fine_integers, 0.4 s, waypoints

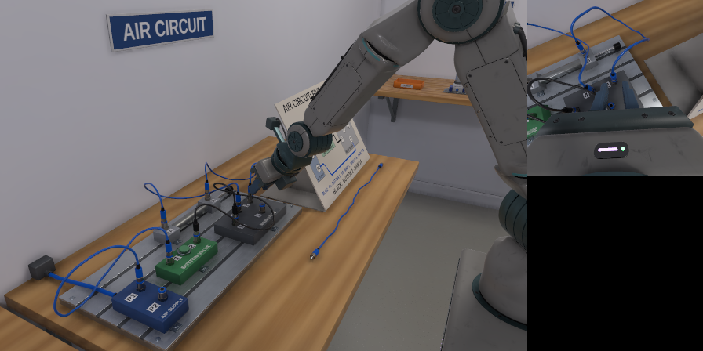R 617 -42 96, 64 -24 -73, -36 -93 0, 26. Base. Camera 185 715 516, 44 -80 -41, -87 -49 0
61678,-4183,9587,27551,-5176,10960,2561,0,0,0

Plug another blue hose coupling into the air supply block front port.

57169,-3506,14463,28061,-9620,5654,2561,5,1,-2
